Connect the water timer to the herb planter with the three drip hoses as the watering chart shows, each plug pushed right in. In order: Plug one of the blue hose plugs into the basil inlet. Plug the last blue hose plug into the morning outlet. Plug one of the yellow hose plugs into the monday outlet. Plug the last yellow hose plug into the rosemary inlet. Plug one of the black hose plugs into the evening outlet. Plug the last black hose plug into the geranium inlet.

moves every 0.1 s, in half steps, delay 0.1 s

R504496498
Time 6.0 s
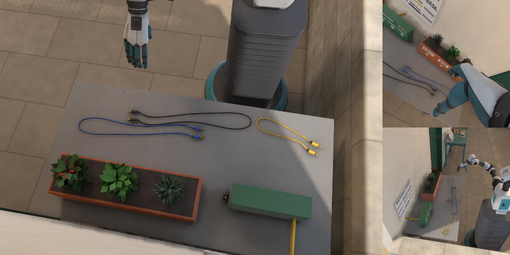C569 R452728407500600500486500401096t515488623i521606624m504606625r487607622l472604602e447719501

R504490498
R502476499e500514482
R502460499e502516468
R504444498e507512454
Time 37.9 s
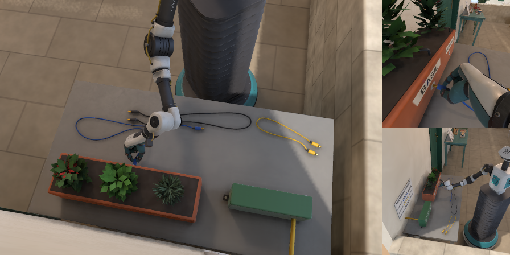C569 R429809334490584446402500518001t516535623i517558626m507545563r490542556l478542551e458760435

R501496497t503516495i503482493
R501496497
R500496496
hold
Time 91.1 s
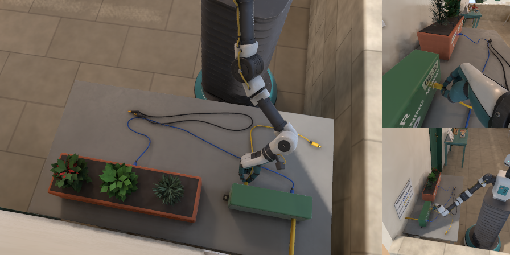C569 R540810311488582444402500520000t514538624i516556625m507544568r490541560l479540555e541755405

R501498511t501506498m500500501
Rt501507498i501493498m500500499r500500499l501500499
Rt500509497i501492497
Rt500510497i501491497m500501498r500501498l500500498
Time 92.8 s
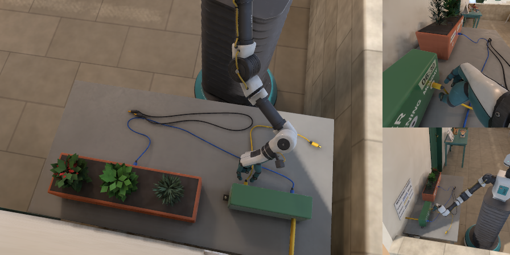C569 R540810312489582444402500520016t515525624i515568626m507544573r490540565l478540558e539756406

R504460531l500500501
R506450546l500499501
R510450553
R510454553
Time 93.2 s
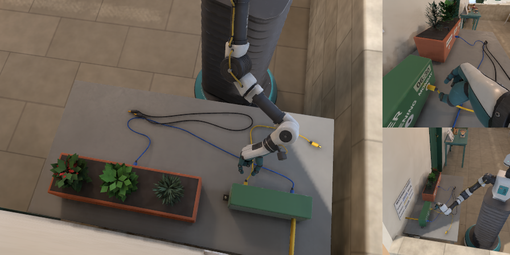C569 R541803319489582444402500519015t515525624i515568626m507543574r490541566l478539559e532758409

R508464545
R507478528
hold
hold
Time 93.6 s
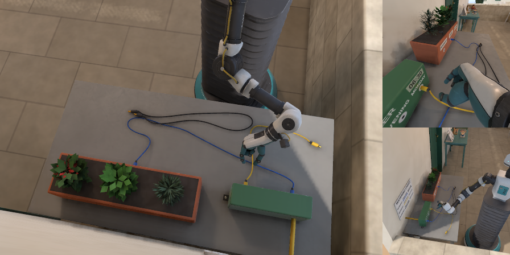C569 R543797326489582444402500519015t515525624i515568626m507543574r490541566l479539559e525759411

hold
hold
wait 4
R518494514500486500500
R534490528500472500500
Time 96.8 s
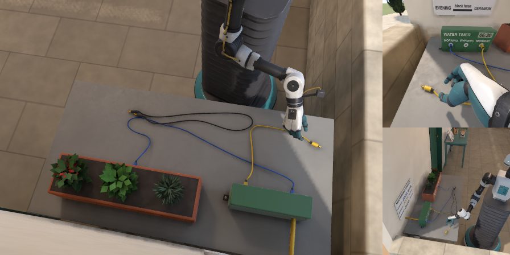C569 R602809357551582473453500412015t515525624i515568626m507543574r490541566l479539559e528775444

R565540469499502498500
R552542475
R532534484
R513522496500500500500
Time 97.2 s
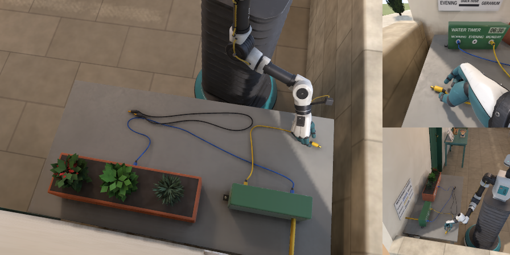C569 R612817351551582472452500412015t515525624i515568626m507543574r490541566l479539559e541774441

R503510501
hold
hold
hold
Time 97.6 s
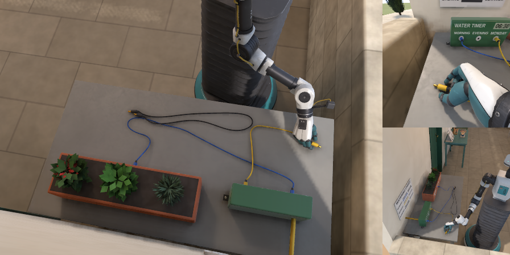C569 R614821351551582473452500412015t515525624i515568626m507543574r490541566l479539559e543774441

Rt500505500i500494500
hold
Ri500494500
Rt500504500i501494500
Rt500504500i501494500
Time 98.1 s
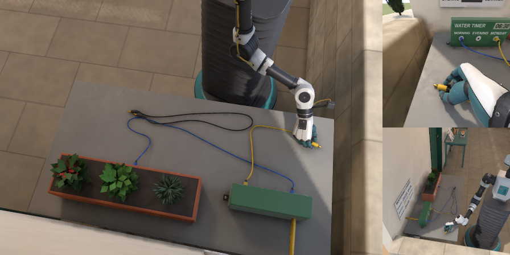C569 R614821351551582473452500412008t515530624i515562626m507543574r490541566l479539559e543774441

Rt500504500i501494500
Rt500503499i501495498
Rt501510497i502489496m500500498r500500498l500500499
Rt501517494i503484493m500500497r500500497l501500497
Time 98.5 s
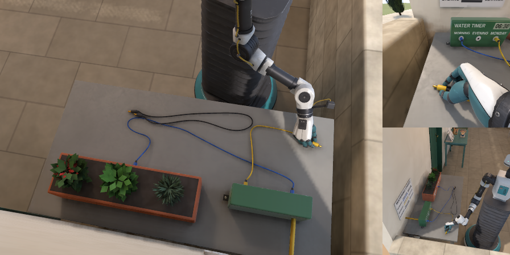C569 R614821351551582473452500412004t515531625i516558626m507543574r490541566l479539559e543774441

Rt502519493i503483493m500500497
Rt502519494i503482493m500500497r500500497l501501497
Rm500500497r500500497
Rm500500497r500500497l500500498
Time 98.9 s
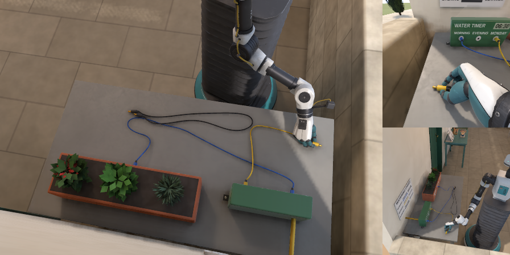C569 R614821351551582473452500412002t515533624i519556626m507544571r490540563l479539556e543774441

Rt504518494i498482492m500500497r500500497l500500498
R499496503
R499494503t506518494m500500497r500501497l500501498
R501488502
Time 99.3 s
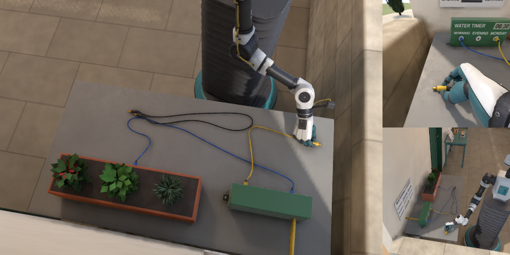C569 R614820351551582473452500412002t514533624i517556626m507544567r490540559l479540554e543774441

R501480502i502483493m500500497l500501498
R501462502m500501498r499501499
R501438502
R500420500
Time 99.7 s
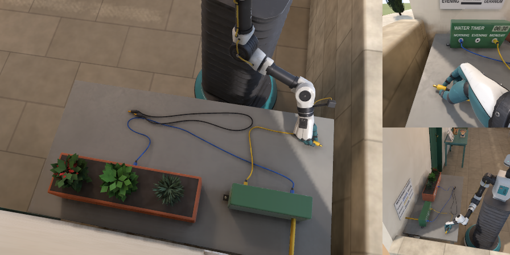C569 R614817351551582473452500412003t517533624i516556625m507544564r490541557l478541551e543774441

R501412502t502519493i503483493m500501499r500501499l500501500
R501428502
R501460502
hold
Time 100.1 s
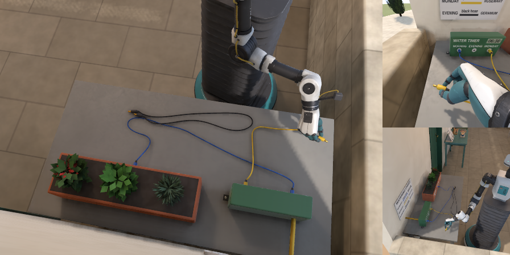C569 R614802351551582472452500412003t517533624i516556625m507545563r490543556l478542551e542774439

hold
B500500499
B497497493
B492492481
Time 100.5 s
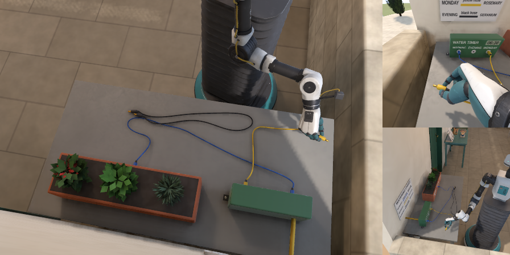C569 R614800350551582472452500412003t517533624i516556625m507546563r490543556l478542551e542774439

B486486468
B481481456
Rt501519493 B476477446
B472474437
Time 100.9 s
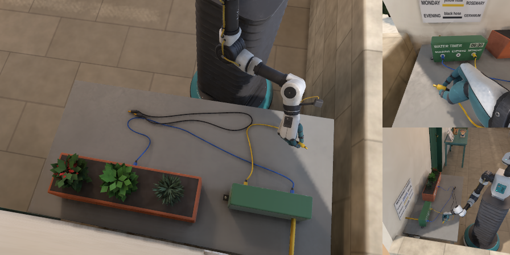C569 R587800343547582467443500418003t517533624i516556625m507546563r490543556l478542551e528774438

B470473432
B469472429
B469472430
B471473433
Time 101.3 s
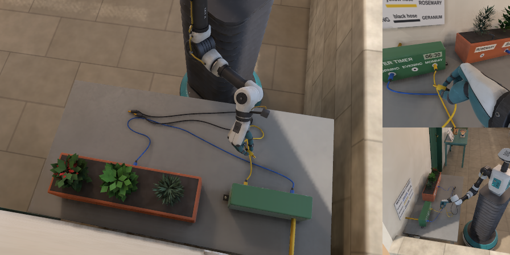C569 R536800337540582458427500432003t517533624i516556625m507546563r490543556l478542551e499774443

B474475439
B477478448
B481482457
B487488470
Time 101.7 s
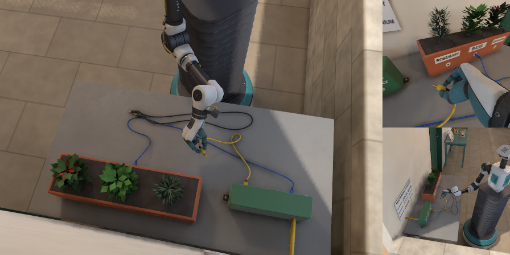C569 R492800341532581452416500446003t517533624i516556625m507546563r490543556l478542551e473774452

B493493483
hold
Rt500519493
hold
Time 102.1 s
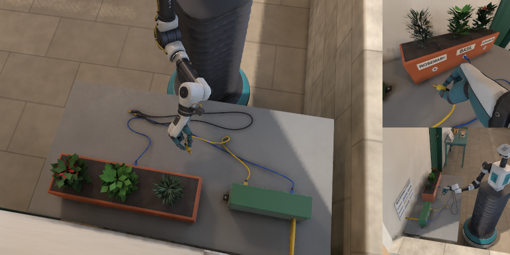C569 R482800343529581450414500449003t517533624i516556625m507546563r490543556l478542551e466774456

hold
hold
hold
hold
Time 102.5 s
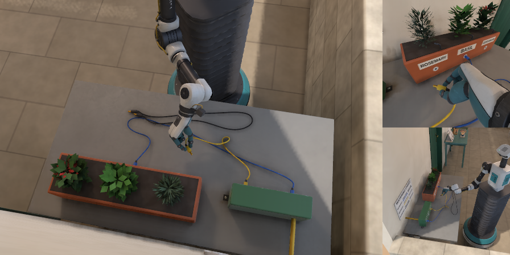C569 R482800343529582450414500449003t516533624i516556625m507546563r490543556l478542551e466774456

hold
hold
R497500493500514500500
R491504482500528500500
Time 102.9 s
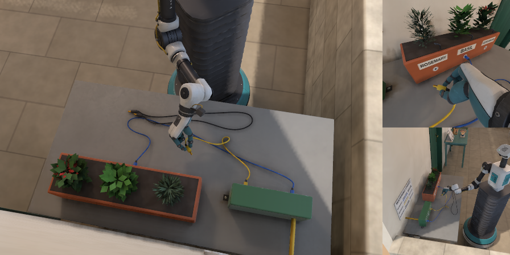C569 R482800343529582450413500450003t516533624i516556625m507546563r490543556l478542551e466774456

R488510475500536500500
R488518475500538500500
R485520474498538501500
R487518473498538501500
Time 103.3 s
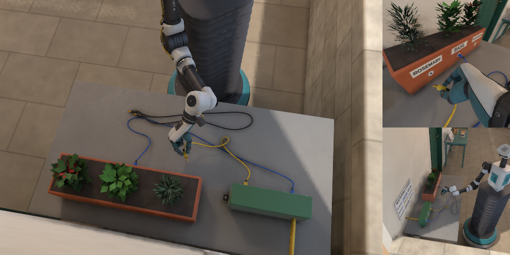C569 R479804338516582444404500473003t516533624i516556625m507546563r490543556l478542551e472772449

R487518473500538500500
R489516472500536500500
R491514471500536500500
R493510472498536501500
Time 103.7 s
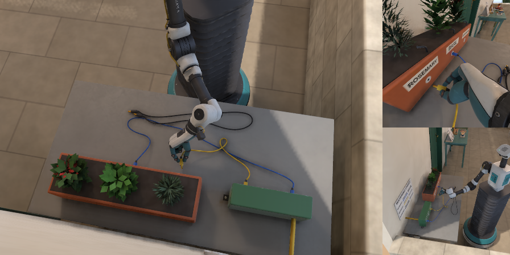C569 R475808331501581442400500498003t515533624i516556625m507546563r490543556l478542551e480767439

R496504478498532501500
R498500483500526500500
hold
R500496500500506500500
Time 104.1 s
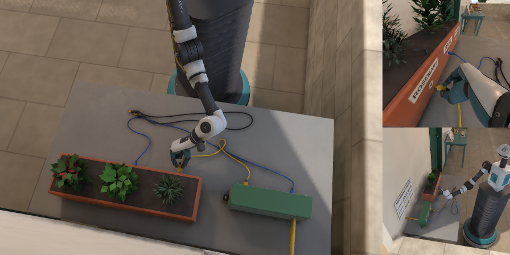C569 R474810327489581442402500519003t515533624i516556625m507546563r490543556l478542551e487758427

hold
hold
hold
R501496497506504499500
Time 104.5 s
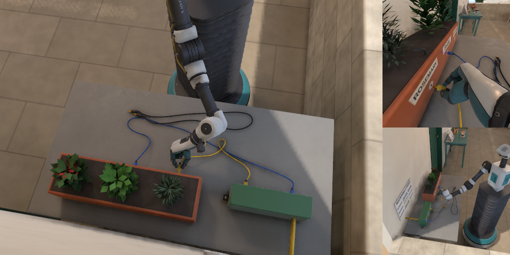C569 R474810327488581443402500520003t515533624i516556625m507546563r490543556l478542551e488757426

R499494494510510497500
hold
hold
hold
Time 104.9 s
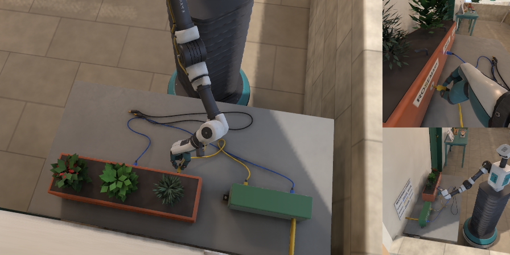C569 R474810326487584447403500524003t515533624i516556625m507546563r490543556l478542551e490753422

R502496504500502500500
hold
hold
hold
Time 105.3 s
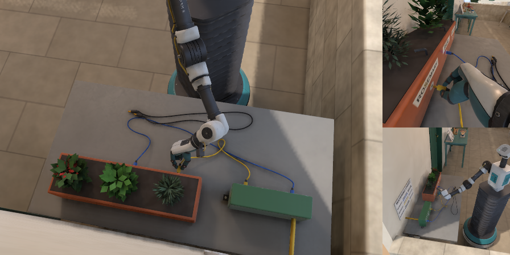C569 R474810326486584447403500525003t515533624i516556625m507546563r490543556l478542551e490752421

hold
R499494503
R498494505
hold
hold
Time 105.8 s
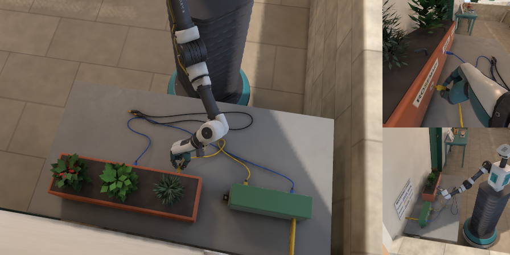C569 R473810326486584447403500525003t515533624i516556625m507546563r490543556l478542551e490752421

Rt503519493
hold
hold
R500496500
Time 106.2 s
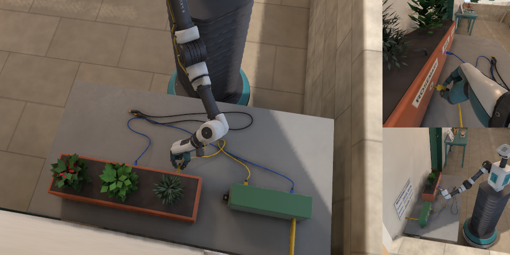C569 R473810326486584447403500525003t516533624i516556625m507546563r490543556l478542551e490753421

R499498498
R501498497
R501496497
hold
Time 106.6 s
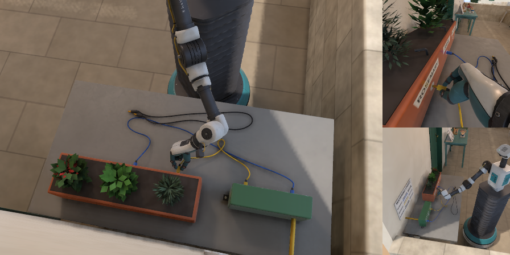C569 R473810325486584447403500525003t516533624i516556625m507546563r490543556l478542551e490752420

R499494498
R499496498
R498494496
R497496495
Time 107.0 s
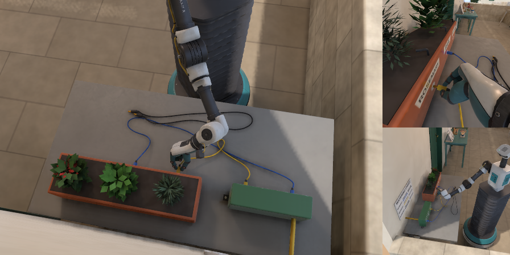C569 R473810325486584447403500525003t515533624i516556625m507546563r490543556l478542551e491750420

R499496494
R499496494
hold
hold
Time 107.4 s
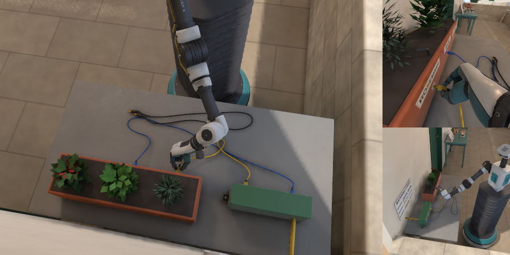C569 R473810324486584447403500525003t514534624i516557625m507546563r490543556l478542551e491749418

R501494502
R502494508
R502496513
R502496514
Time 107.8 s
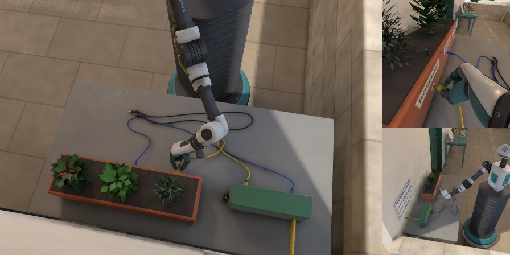C569 R473810325486584447403500525003t515533624i516557625m507546563r490543556l478542551e491750420

R504494513
hold
R502496504
R499496498
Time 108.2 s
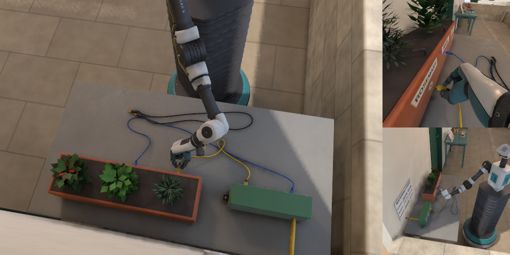C569 R474810326486584447403500525003t515533624i516557625m507546563r490543556l478542551e490753422

R498496496
hold
hold
hold
